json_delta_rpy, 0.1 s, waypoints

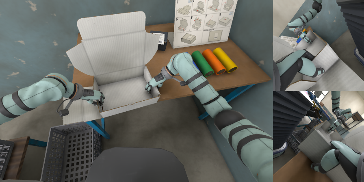R 464 -65 815, -4 12 -99, -31 94 12, 17, tips 11 20 104, 17 50 104, 4 48 104. L 370 188 845, 1 -1 -100, -37 93 -1, 0, tips 12 -32 104, 17 -43 105, 3 -43 106. Base. Head 2 50. Camera 139 6 1336, 53 2 -85, 3 -100 0

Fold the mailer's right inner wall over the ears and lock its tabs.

{"right": {"position": {"x": 1.0, "y": -2.9, "z": -9.6}, "rotation": {"roll": -0.2, "pitch": 0.2, "yaw": 0.0}, "grip": 0.21, "thumb": {"thumb_x": -0.9, "thumb_y": -1.7, "thumb_z": -0.1}, "index": {"index_x": 0.0, "index_y": 0.1, "index_z": -0.2}, "middle": {"middle_x": 0.0, "middle_y": -1.2, "middle_z": -0.5}}, "left": {"position": {"x": 1.3, "y": -0.7, "z": -0.6}, "rotation": {"roll": 0.1, "pitch": 0.1, "yaw": 0.0}, "thumb": {"thumb_x": 1.5, "thumb_y": -13.3, "thumb_z": -4.7}, "index": {"index_x": -0.5, "index_y": 6.1, "index_z": -2.4}, "middle": {"middle_x": 0.9, "middle_y": 5.9, "middle_z": -3.1}}, "base": {"forward": 0.0, "left": 0.1, "turn_left": 0.0}}
